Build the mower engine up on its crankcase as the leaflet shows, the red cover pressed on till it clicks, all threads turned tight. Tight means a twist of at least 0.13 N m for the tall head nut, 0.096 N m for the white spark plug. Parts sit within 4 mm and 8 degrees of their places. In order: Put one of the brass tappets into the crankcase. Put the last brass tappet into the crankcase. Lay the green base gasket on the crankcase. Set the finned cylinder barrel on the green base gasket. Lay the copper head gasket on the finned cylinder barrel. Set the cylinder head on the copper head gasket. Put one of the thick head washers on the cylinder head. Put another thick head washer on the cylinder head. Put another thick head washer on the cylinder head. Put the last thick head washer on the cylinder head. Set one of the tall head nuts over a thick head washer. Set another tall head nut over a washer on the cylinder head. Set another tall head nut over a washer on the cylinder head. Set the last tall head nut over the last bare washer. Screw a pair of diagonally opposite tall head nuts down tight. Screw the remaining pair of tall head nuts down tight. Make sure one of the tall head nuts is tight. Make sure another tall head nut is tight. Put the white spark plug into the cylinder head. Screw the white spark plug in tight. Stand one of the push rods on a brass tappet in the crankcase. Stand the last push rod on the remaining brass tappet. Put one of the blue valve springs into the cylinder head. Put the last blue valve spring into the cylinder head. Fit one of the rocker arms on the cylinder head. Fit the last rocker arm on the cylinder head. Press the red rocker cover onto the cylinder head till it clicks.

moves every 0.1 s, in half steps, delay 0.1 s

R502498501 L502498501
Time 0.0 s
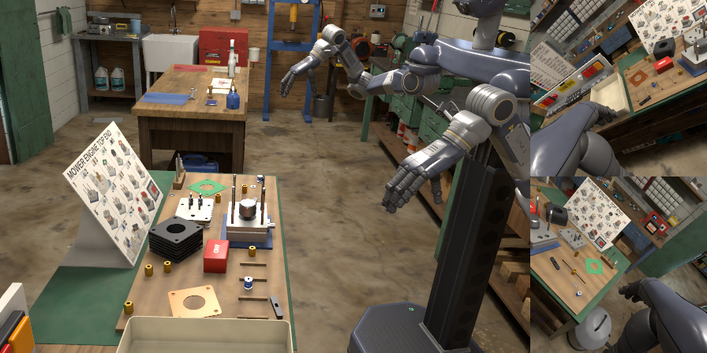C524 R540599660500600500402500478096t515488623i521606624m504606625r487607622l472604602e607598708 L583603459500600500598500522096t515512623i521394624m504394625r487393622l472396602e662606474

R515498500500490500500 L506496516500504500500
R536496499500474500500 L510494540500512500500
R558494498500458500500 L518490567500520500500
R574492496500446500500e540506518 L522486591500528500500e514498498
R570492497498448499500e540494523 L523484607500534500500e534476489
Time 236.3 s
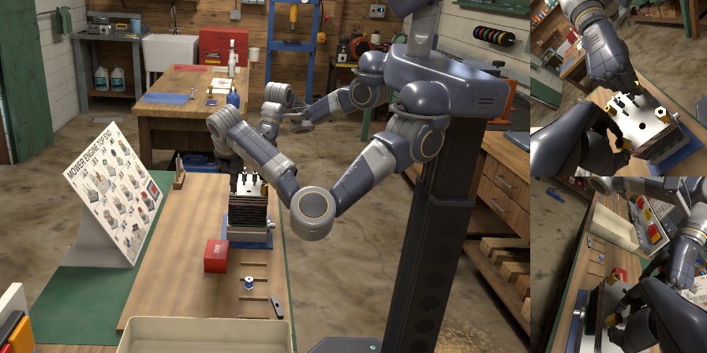C524 R508632553500600501480501402010t514530624i516565625m506544568r491540559l478540554e540615640 L488632531500600499516499401010t516470624i516435625m507456567r490460560l479460554e535613451

R500498500498394499500t501501500i499499500m500499507r500500505l500499505 L502498501502394501500t499500500m499500506r500500505l500501504
R501500498500396500500t501504500i499496500r500500507l500499506 L502498501500396500500t499497500i500504500m499500508r500500506l500501505
R503498499499398502500i500496500m500500505 L502500501500398500500i500504500
R502498501497426501500t501502500i500498499e459468455 L502498501500424500500t500497500i500504500e476496529
R502498501500468500500t501509498i502491497m500500498r499501498l501501498 Li500504499
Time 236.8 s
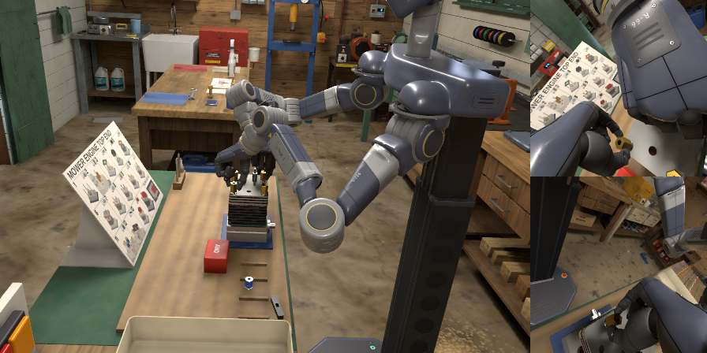C524 R508632552500600499570500429007t515531624i515563626m506543574r491540566l478539560e526607627 L488632531500600501591500457008t515469624i516436626m506457574r490460565l478461559e535616454

R504500502502522501500t501517494i503484494m500500497r500500497 L504500500497522501500t501489497i501511497m500500497r500500498l501500498
R504500500502572501500t500512496i502487496m500500497r500500497l501501497 L504500500498572499500t502482494i502517494r500500497
R504498502500598500500t501509497i501490497m500500497r500500497l501500497e553534557 L504500500500598500500t502482493i503518493m500500497l501500497
R502498501498604499500t503510497i501490497m500500497r500500497 L503500499502604501500t502482494i504520493m500500497r500500497
R502498501500604500500t504512497i502489497m500500497r500500497l500500498 L503498499500604500500m500500497l500500498
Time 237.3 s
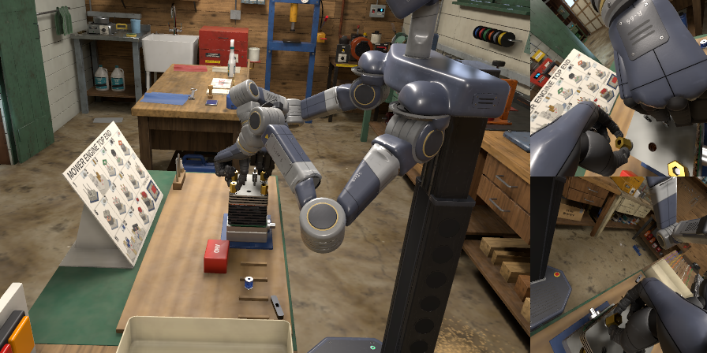C524 R508632552500600500519500402005t513533623i516561625m506544570r490540561l479539555e536613637 L488632531500600499553500415004t514467623i516438625m506456571r491460562l479461556e537615450

R502500501500606500500t504514496i502487496m500500497r500500497l500500498 L502498501501608498500i503519493m500500497r500500497l500500498
R503500499499606502500t504516495i502484495m500500497l500500498e528512520 L502498501501610498500m500500497r500500497l500499498
R503498499500604500500t504517494i502483494m500500497r500501497l500501498 L503498499502606501500
R503498499500584500500t502510497i501490497m500500499r500500499l500500499 L502498501502584501500t503490497i501510497m500500499r500500499l500500499
R501498498499546502500t500501500i500499500m500500502r500500501l500500501 L502498501500544500500t500499500i500501500m500500501r500500501l500501501
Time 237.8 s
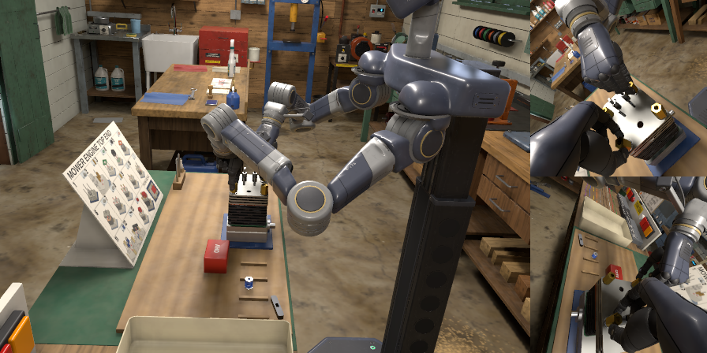C524 R508632552500600500432500427004t513533624i516561625m507544565r491541558l479540552e541617640 L487632531500600500462500408005t514467624i516439625m506456567r491460559l479460553e527606459

Rt500499500i500502500m500500502 L504498500500514500500t500501500i501498500m500500502
R503500499500502500500t500498500i500503500 Lt499502500i500497500
R503500499i501503500 Lt500502500i501497500r500500501
Li500498500
Ri500501500
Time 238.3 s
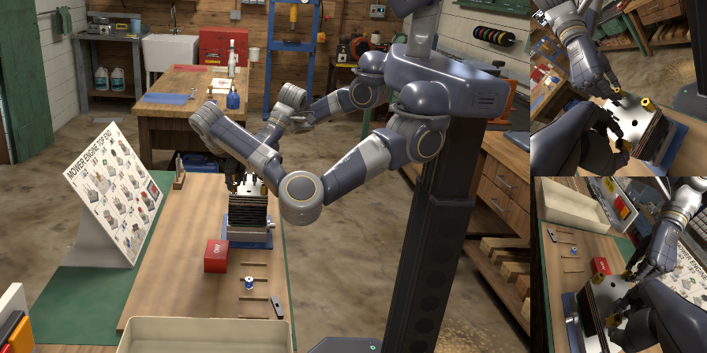C524 R508632552500600499427499431009t513530624i517565625m507544567r491540559l479540554e541617639 L488632531500600500456500410010t513471624i517435625m506456568r491460560l479461555e526606461

R502498501500480500500 L502500501500480500500t500501500m500500501r500500501l500500501e508502486
R502500501502438501500 L502500501500438500500t501502500i499499500m500500503r500500502l500500503
R503500499502408501500 L502498496500406500500m500500503
R503498499500396500500 L503498497500394500500i499499500m500500503r500500502e548532454
R503496499498392499500 L503498499500392500500i499500500m500500502r499500502l500500502
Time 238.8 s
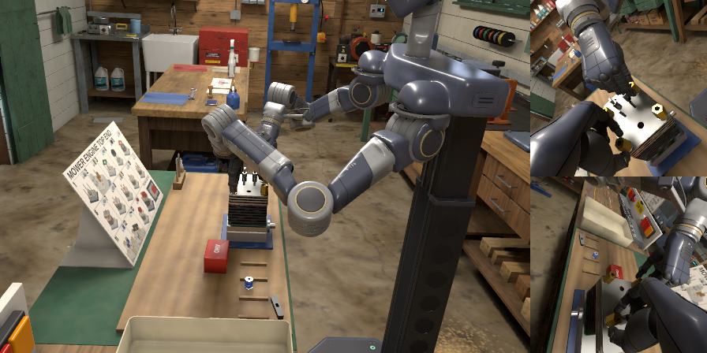C524 R508633553500600501470501405009t513530624i516565625m507544567r491540559l479540554e541614641 L488632531500600499506499400013t514472624i516433625m506456571r491460562l478461557e534611451

R500498500498392499500t501498500m500500502r500500502l500500501 L502498501502394501500m500500502e527536495
R500500500498394499500t502503500i499497500m500500507r500500507l500499506 L502498501502396501500t500496500i499504500m500500502r500500503l500500502
R502498501500394500500 L502498501500394500500t501496500i500505500r500500502e492520532
R503498499499406502500i499496500 L502498501500406500500t500496500i500505500
R503498499499448502500t500503499i500496499 L504498502500448500500t500499500i500502500
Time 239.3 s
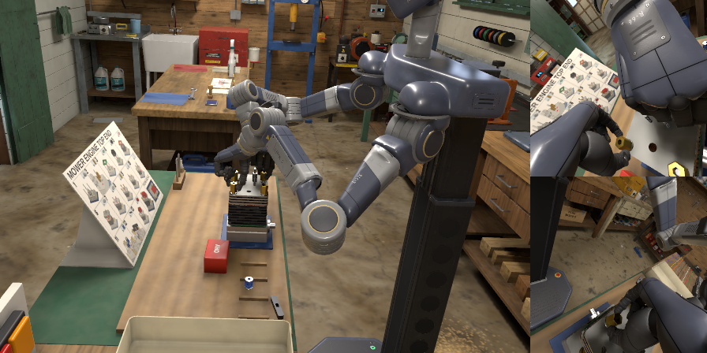C524 R508632552500600500565500424008t515531624i515564626m507544574r491540566l478539559e526606628 L487632531500600501587500451008t515469624i515437626m506456574r490460566l478461560e536618455

R502500501500500500500t501511497i502488496m500500497r499500498l501501498 L504500502498498499500t501493498i501508497m500500499r500500499l501500499
R504500502500554500500t501516495i503484494r500500497 L504502500497552501500t502486496i502515495m500500497r500500497l501500497
R504500502500590500500t501513496i502487496m500500497r500500497l501500497e549528557 L504502500498590499500t503484495i503516494
R504500502500606500500t502514495i502486495m500500497r500500497l500500498 L504500500498606499500t502483494i503518493m500500497r500500497l501500497
R504498502500608500500t503516495i503484495m500500497r500500497l500500498 L502500501500608500500m500500497r500500497l501499497
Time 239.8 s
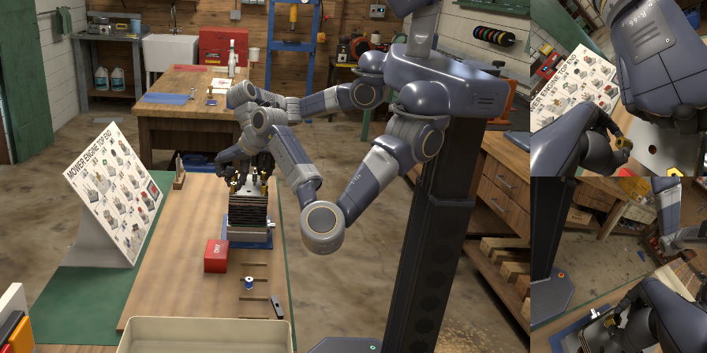C524 R508632552500600500537500407005t514532624i515562625m507544571r490540563l479540557e535611637 L487632531500600499567499426004t516467624i516439625m506456572r490460563l479461557e538616451

R504498502500606500500t503517494i503483493m500500497r500500497l500500498 L502498501503606499500m500500497r500500497
R503500499500606500500m500500497r500500497l501501498e532512526 L504498500503604499500m500500497r500500497l500500498
R503500499499604502500m500500497l500501498e518524499 L504500500500604500500m500500497r500499497l500500498
R504498500499598502500t502513496i502487496e504536473 L504498500500598500500t500488496i502513496r500500498
R503496499497562501500t500504499i501496499m500500501r500500501l500499500 L504498500502562501500t501496499i501504499m500500501r500500501l501500500
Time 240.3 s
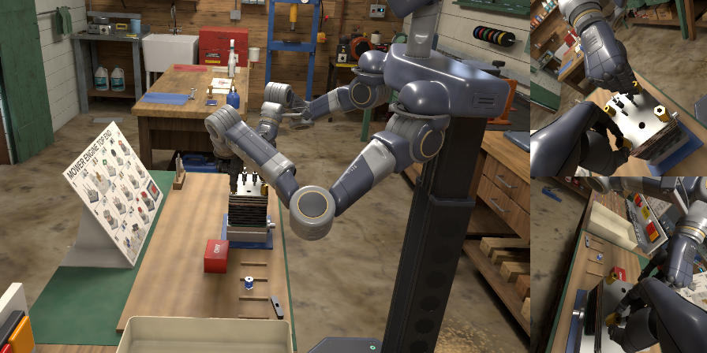C524 R508633553500600500442500419005t515533623i515562624m507544566r490540559l479541553e542618639 L487632531500600499474499403004t516467623i516439625m507456567r490460558l479460553e527607459

R503498499499516502500t499499500i500501500m500500502l500499501 L503498499502516501500t501500500i500499500m500500502l500500501
R503498497502462501500t499498500i500502500 L503498499500460500500t500501500i500497500
R503498499502418501500 L503500499498416499500t500502500i500497500l500500501e540532455
R502498501500398500500t500499500i500501500 L503500499500396500500
R500498500498392499500t501498500m500500502r500500502l500500502 L502498501499392502500
